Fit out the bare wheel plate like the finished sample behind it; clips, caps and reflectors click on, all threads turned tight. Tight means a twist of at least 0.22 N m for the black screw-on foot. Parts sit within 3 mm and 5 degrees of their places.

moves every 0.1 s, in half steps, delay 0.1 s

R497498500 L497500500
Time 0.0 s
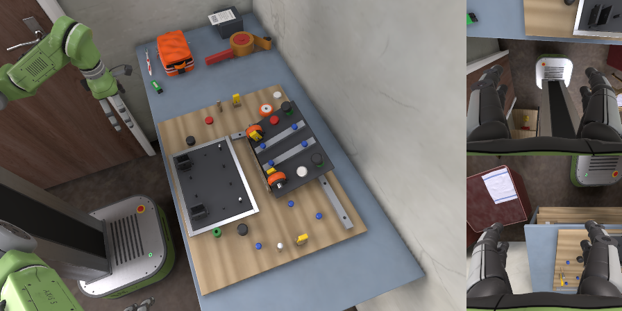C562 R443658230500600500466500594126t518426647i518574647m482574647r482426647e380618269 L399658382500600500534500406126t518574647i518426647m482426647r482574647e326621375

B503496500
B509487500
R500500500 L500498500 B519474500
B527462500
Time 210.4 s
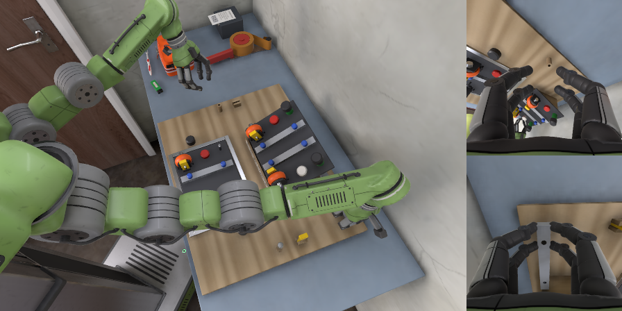C562 R567699301500600500405500468015t518484645i518515645m482515645r482483645e490641293 L457672418526595484552500585037t518526646i518474647m482474647r482526647e384628378

hold
R497480503507514481500e468540493 L507486468
R494464505513530463500e434574490 L517476439
R490458506520544455500 L525482417
R491460508524554460500 L526494413
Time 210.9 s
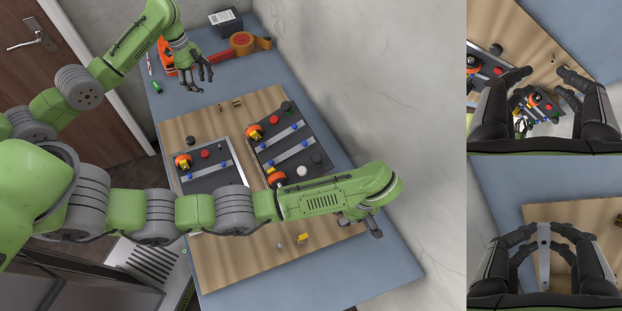C562 R567695302517599504403517481015t518484645i518515645m482515645r482483645e480652291 L460670411526595484552500585037t518526646i518474647m482474647r482526647e385628372

R493464511529558463500 L528506412
R495466512533558465500 L530510415
R496466514537556466500 L530512415
R496464514541554468500 L527510420
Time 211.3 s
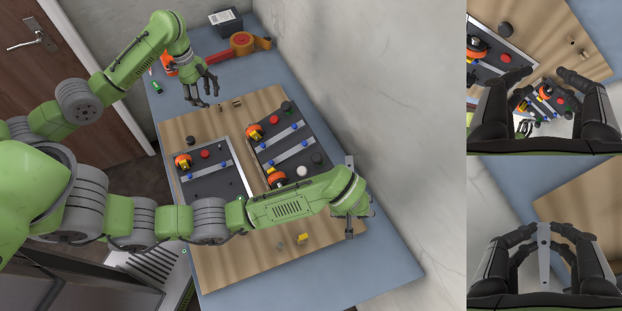C562 R567688304542590510410539520015t518484645i518515645m482515645r482483645e469660290 L465671395526595484552500585037t518526646i518474647m482474647r482526647e386631365

R496462514548552470500 L515506446
R495462512552550472500
R496462514554548474500
R497462518558546475500
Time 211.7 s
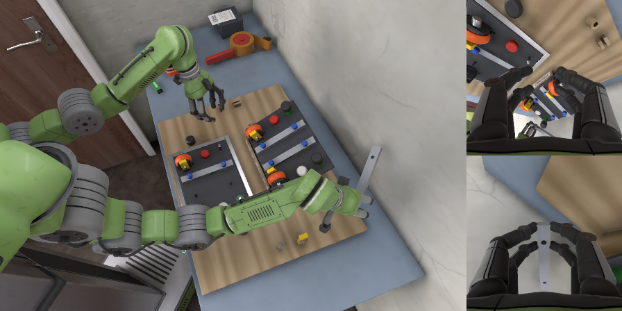C562 R568681307565574517435542563015t518484645i518515645m482515645r482483645e458668289 L469672384526595484552500585037t518526646i518474647m482474647r482526647e387633359

R498464517562544477500
R497464515564540480500
R497464515567536483500
R498462517570534484500
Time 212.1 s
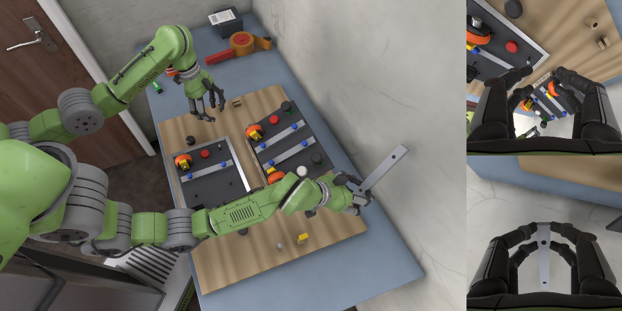C562 R568672311583552521469512594015t518484645i518515645m482515645r482483645e447674289 L469672385526595484552500585037t518526646i518474647m482474647r482526647e387633359

R500462518572532484500
R500462521575528487500 L497498500
R498464520576524491500
R498462520579520491500
